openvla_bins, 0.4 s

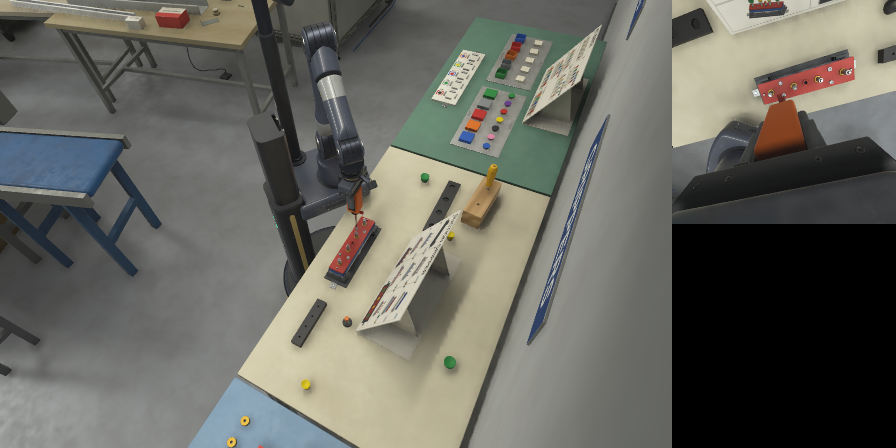R 62 -80 1442, 9 59 80, -48 73 -48, 42. Base. Camera 1356, -9 -59 -81

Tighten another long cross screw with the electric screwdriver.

105 140 87 128 130 130 74 128 128 128
